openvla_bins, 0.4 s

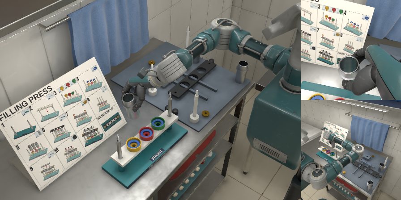R -68 16 1222, -30 86 40, -64 -50 59, 36, tips 15 22 124, 23 73 125, 5 74 125, -10 43 56, -22 42 51. Base. Camera 1036, -1 -73 -68

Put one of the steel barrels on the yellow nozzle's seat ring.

133 173 88 98 94 157 56 128 128 128 128 128 128 128 128 128 128 128 128 128 128 128 128 128 128
